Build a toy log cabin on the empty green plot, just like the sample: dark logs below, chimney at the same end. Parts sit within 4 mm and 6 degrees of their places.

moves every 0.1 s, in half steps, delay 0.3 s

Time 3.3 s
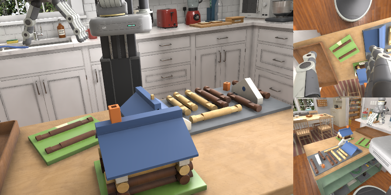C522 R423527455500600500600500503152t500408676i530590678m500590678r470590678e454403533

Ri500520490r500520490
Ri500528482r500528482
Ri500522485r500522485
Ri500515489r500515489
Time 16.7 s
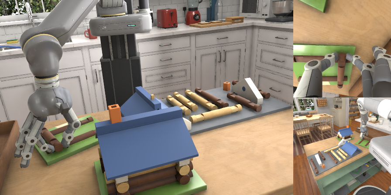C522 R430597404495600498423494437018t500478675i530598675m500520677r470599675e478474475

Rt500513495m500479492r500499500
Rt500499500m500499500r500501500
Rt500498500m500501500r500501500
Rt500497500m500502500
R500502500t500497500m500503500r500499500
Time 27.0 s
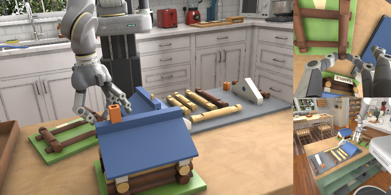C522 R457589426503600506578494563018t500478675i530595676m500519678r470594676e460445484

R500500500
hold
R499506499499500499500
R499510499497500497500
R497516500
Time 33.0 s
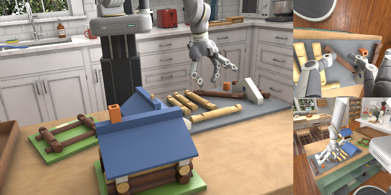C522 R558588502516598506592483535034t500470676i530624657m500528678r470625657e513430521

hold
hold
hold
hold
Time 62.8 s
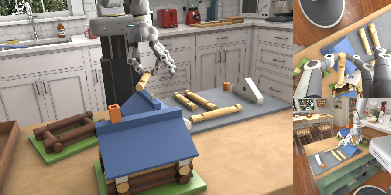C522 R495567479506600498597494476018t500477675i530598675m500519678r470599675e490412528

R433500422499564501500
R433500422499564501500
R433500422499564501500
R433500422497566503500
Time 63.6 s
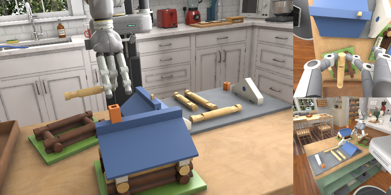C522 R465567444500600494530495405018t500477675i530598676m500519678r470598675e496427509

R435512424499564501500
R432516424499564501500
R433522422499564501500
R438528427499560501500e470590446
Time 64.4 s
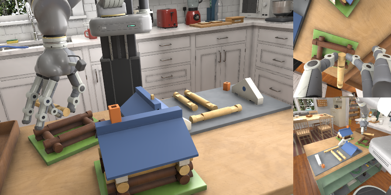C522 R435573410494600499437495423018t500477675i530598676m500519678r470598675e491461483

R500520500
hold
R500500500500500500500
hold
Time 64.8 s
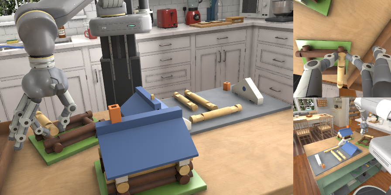C522 R429583403493600499422494437018t500477675i530598676m500519678r470598675e485474478

hold
R500504503499498499500
R500510503497498497500
R501516501
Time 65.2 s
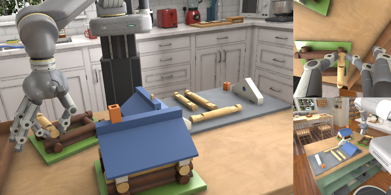C522 R429584403493600499422494437018t500477675i530598676m500519678r470598675e485474478

R500516500
R500516500
R500514500
R500512500
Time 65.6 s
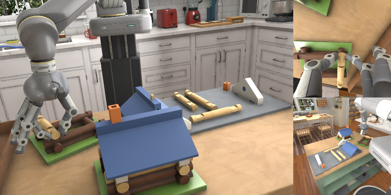C522 R429586403495600498423494437018t500477675i530598676m500519678r470598675e485474477

R500508500
hold
hold
R500500500
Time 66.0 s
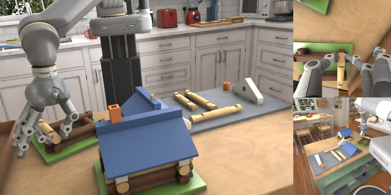C522 R429590403494600498423494437018t500477675i530598676m500519678r470598675e484476477

hold
Rt500520492m500469486
Rt500507498m500489497
Rt500499500m500501500
Rt500498500m500502500
Rt500497499m500502499
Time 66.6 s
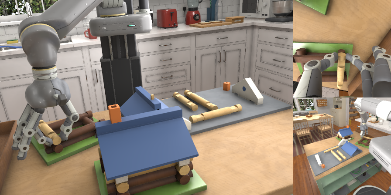C522 R429590403494600498423494437019t500477675i530598676m500519678r470598675e484477477

Rt500496500m500503500
Rt500494500i500513492m500506499r500513492
Rt500496501i500520487m500505500r500516490
Ri500520487r500516490
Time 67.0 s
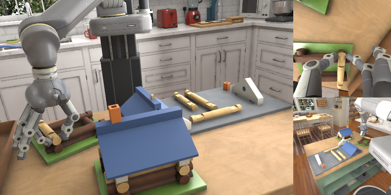C522 R429590403494600498423494437026t500474675i530598676m500523678r470598675e484477477

Ri500514489r500515489
R500498500i500509493r500511491
R500482500r500508493
R503462503499498499500r500505496
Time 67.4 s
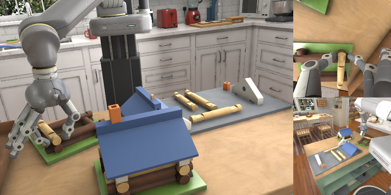C522 R429590403494600498423494437034t500470676i530618663m500527678r470614666e484477477

R515440510499488499500i500504496e524456519
R531426523500476500500e535440527
R553432538500460503500i500503497e542420540
R570446552500446503500i500505496e544412552
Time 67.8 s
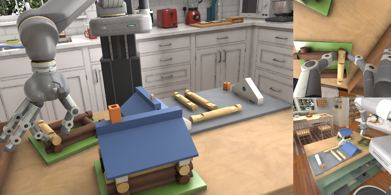C522 R430585404495600497424494435034t500470676i530622659m500527678r470624657e485473478

R580460559500438500500e540414559
R582472562500434500500i500503497e532420559
R584480564500432500500e524424560
R585486565500432500500
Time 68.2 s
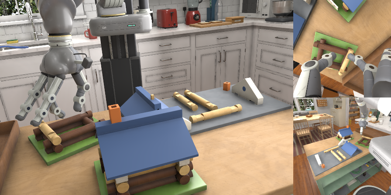C522 R443571413495600494450492414034t500470676i530623658m500527678r470625657e494456487

R584490564500432500500
R585492562500432500500
R585494562500432500500
R587498564500432500500
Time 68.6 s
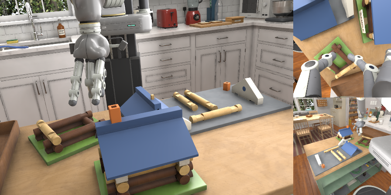C522 R461567427499600491500491400034t500470676i530625657m500527678r470625657e499439500

R587500564500432497500e495462541
R585502562500434497500
R584504561500434497500
R584506561500432497500
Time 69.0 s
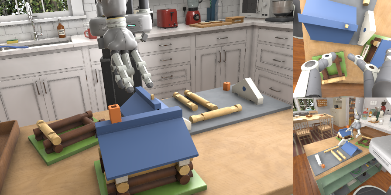C522 R481566441504599490551489415034t500470676i530625657m500527678r470625657e498426512

R584508561500432497500
R585510562501434499500
R585516562501434499500
R584524561500434497500e513506504
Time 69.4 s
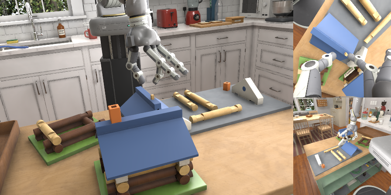C522 R500567455510599494587488452034t500470676i530625657m500527678r470625657e496420519

R578534558501436496500e517514495
R575544555501440496500
R561558543501452499500
R543566530501466499500
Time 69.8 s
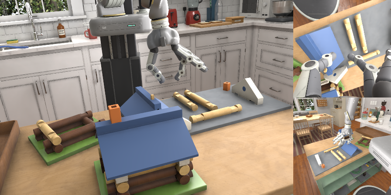C522 R519571469513599500599487502034t500470676i530625657m500527678r470625657e498419521

R522558517500482497500
R506542506500494497500
R500522500
R500506500
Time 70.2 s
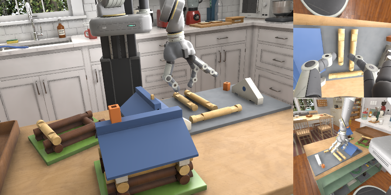C522 R531585478513599505593486535034t500470676i530625657m500527678r470625657e503427516

hold
hold
hold
hold
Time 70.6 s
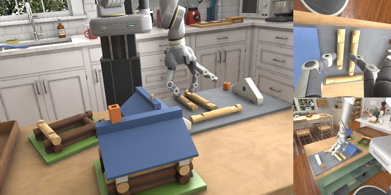C522 R531589479514599505592485536034t500470676i530625657m500527678r470625657e504430511

R500514500
R500526500
R499530499
R500528500
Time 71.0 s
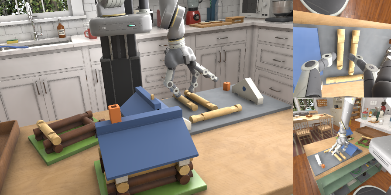C522 R531589478514599505592485536034t500470676i530625657m500527678r470625657e503430511

R499522501
R499514499
R500506500
hold
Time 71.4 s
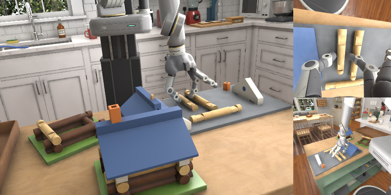C522 R531596478514599506592485535034t500470676i530625657m500527678r470625657e504436506

hold
hold
Rt500504500m500496500
Rt500505500
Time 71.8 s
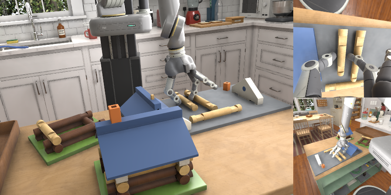C522 R531597478514599505592485535034t500470676i530625657m500527678r470625657e504436506

Rt500505500m500495500
Rt500505500m500495500
Rt500505500m500496500
Rt500505500m500495500
Rt500504499i500499501m500494498
Rt500513495i500494505m500478491r500497503
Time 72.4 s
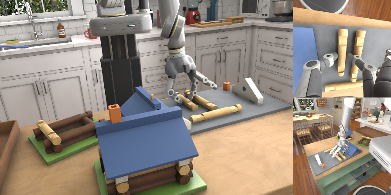C522 R531597478514599505592485535024t500475676i530625657m500522678r470625657e504436506

Rt500523490i500493506m500464482r500493506
Rt500526488i500493506m500461479r500491508
R500498500t500527488i500492506m500461479r500492506
R500484500i500492506r500492506
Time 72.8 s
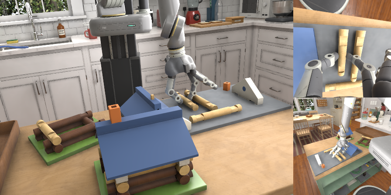C522 R531597478514599505592485535019t500478676i530624658m500520678r470624657e504436506

R499464499t500526488i500492506r500493505e504474527
R492438497i500492505r500497502
R483420494i500492505
R464418482500496500500i500492505
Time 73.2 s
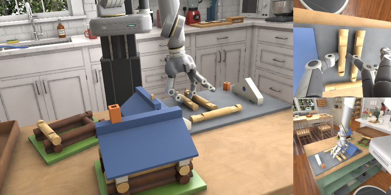C522 R531595478514599505592485535017t500479675i530614665m500519677r470611668e504435507

R444424474501494501500i500492505
R427438465501492501500
R416456462501490501500e453476503
R409470460501490501500e456486492
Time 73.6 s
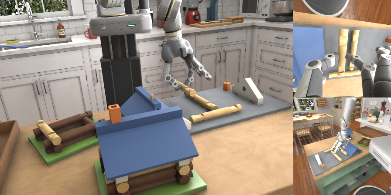C522 R527580477514599505592485537017t500479675i530605672m500519677r470605672e499424516

R407478459500492500500e455492485
R407486459500492500500
R406492457501490501500
R405496456501490501500
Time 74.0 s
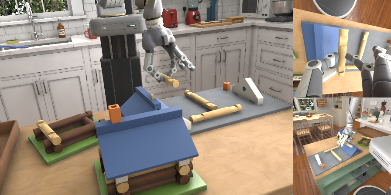C522 R507568467513599507589485544017t500479675i530599675m500519677r470605672e486417516

R406500457500490500500
R406502457500492500500
R406506457499492501500e465518470
R406510457499490501500e467522468
